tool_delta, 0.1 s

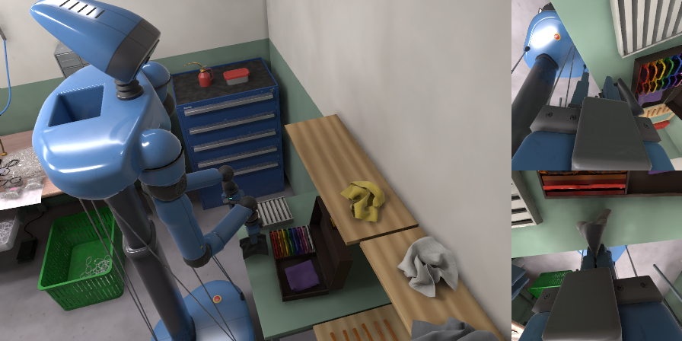R -137 1347 1077, 0 100 0, 29 0 -96, 7. L -209 1345 1237, 15 96 -23, 94 -21 -28, 30. Base. Camera 1463, -6 66 75, 100 9 0

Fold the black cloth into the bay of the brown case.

R500510484500500501498 L500500500 B500500500
